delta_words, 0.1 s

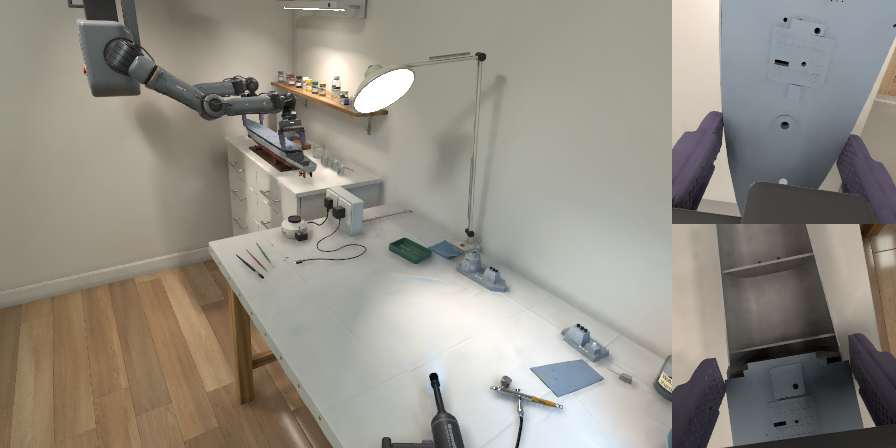R -170 552 1911, 19 93 -32, -86 0 -51, 91. L -435 557 2352, 0 100 1, -86 0 -51, 86. Base. Camera 1496, 2 44 90, 100 -5 0

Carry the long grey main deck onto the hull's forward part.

R right 2 down 9 away 1 close 4 L right 1 down 8 away 1 close 4 B500500500
